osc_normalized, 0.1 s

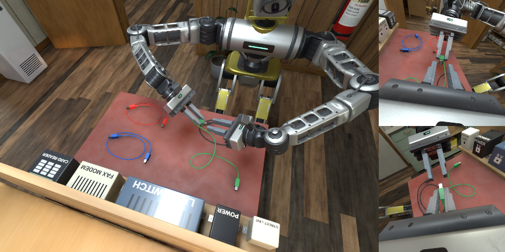R 453 -138 123, 24 81 -53, 95 -30 -4, 13. L 468 -83 133, -25 -90 -34, -96 27 0, 26. Base. Camera 867 -15 702, -53 -21 -82, -32 95 -4

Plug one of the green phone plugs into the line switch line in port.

[-0.006, -0.001, 0.003, 0.009, -0.022, 0.008, 1.00, -0.002, -0.010, -0.003, 0.000, 0.000, 0.000, 0.53, 0.000, 0.000, 0.000]
